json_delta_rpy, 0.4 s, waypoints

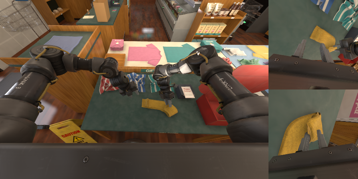R 435 -270 860, -51 -31 -80, -68 -42 60, 24. L 470 0 951, 9 -41 -91, 19 -89 42, 43. Base. Head 0 54. Camera 123 0 1501, 58 0 -81, 0 -100 0

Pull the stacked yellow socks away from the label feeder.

{"right": {"position": {"x": -7.6, "y": -4.5, "z": 19.0}, "rotation": {"roll": 9.3, "pitch": -14.3, "yaw": -1.6}}, "left": {"position": {"x": -0.3, "y": 0.0, "z": -0.2}}, "head": {"pan": -0.1, "tilt": -0.1}}
